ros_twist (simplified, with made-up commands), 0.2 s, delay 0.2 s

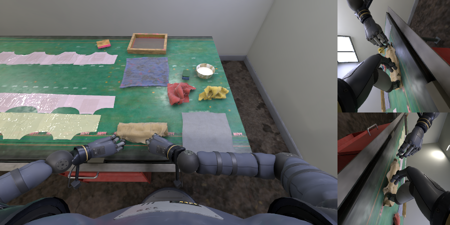R 378 49 894, 68 3 -73, 6 99 10, 32, tips 15 23 124, 24 70 126, 6 71 125, -10 40 66, -22 39 59. L 373 245 894, 68 -3 -73, -4 100 -8, 33, tips 15 -23 124, 24 -71 125, 6 -71 125, -10 -41 66, -22 -39 60. Base. Head 0 55. Camera 122 0 1500, 57 0 -82, 0 -100 0

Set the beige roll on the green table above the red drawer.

right_twist: {linear: {x: -0.001, y: -0.027, z: 0.049}, angular: {x: 0.12, y: 0.25, z: -0.21}}
right_gripper: {position: 0.032}
right_thumb: {thumb_x: 0.000, thumb_y: 0.000, thumb_z: 0.000}
right_index: {index_x: 0.000, index_y: 0.000, index_z: 0.000}
right_middle: {middle_x: 0.000, middle_y: 0.000, middle_z: 0.000}
right_ring: {ring_x: 0.000, ring_y: 0.000, ring_z: 0.000}
right_little: {little_x: 0.000, little_y: 0.000, little_z: 0.000}
left_twist: {linear: {x: 0.000, y: 0.018, z: 0.046}, angular: {x: -0.12, y: 0.25, z: 0.20}}
left_gripper: {position: 0.033}
left_thumb: {thumb_x: 0.000, thumb_y: 0.000, thumb_z: 0.000}
left_index: {index_x: 0.000, index_y: 0.000, index_z: 0.000}
left_middle: {middle_x: 0.000, middle_y: 0.000, middle_z: 0.000}
left_ring: {ring_x: 0.000, ring_y: 0.000, ring_z: 0.000}
left_little: {little_x: 0.000, little_y: 0.000, little_z: 0.000}
cmd_vel: {linear: {x: 0.000, y: 0.000}, angular: {z: 0.00}}
head: {pan: 0.00, tilt: 0.00}
